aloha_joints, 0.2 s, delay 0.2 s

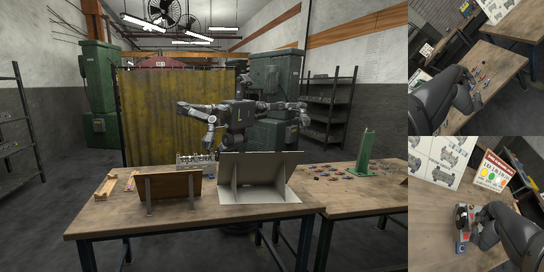R joints 69 110 -80 134 49 -72 90, 282 -512 140, 1 0 -100, 57 -82 0, 4, tips 18 33 106, 18 59 108, 7 45 70, -10 41 62, -22 41 56. L joints 43 88 -34 113 103 -57 -19, 412 359 204, 5 -4 -100, -77 63 -7, 12, tips 17 -28 107, 18 -66 108, 6 -43 74, -10 -40 66, -22 -39 60. Torso joints 288. Base. Camera 1312 -1233 590, -81 53 -26, 55 84 -1
[0.745, 1.535, -0.601, 1.966, 1.799, -0.993, -0.324, 0.13, 0.017, -0.028, 0.107, 0.018, -0.066, 0.108, 0.006, -0.043, 0.074, -0.010, -0.040, 0.066, -0.022, -0.039, 0.060, 1.208, 1.929, -1.393, 2.335, 0.857, -1.263, 1.578, 0.04, 0.018, 0.033, 0.106, 0.018, 0.059, 0.108, 0.007, 0.045, 0.070, -0.010, 0.041, 0.062, -0.022, 0.041, 0.056, 0.288, 0.000, 0.000, 0.000]

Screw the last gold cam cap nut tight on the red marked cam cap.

[0.745, 1.538, -0.601, 1.968, 1.801, -0.990, -0.324, 0.13, 0.017, -0.028, 0.107, 0.018, -0.066, 0.108, 0.006, -0.044, 0.073, -0.010, -0.040, 0.066, -0.022, -0.039, 0.060, 1.209, 1.927, -1.391, 2.335, 0.858, -1.266, 1.579, 0.04, 0.008, 0.033, 0.106, 0.028, 0.059, 0.108, 0.007, 0.045, 0.070, -0.010, 0.041, 0.062, -0.021, 0.041, 0.055, 0.288, 0.000, 0.000, 0.000]
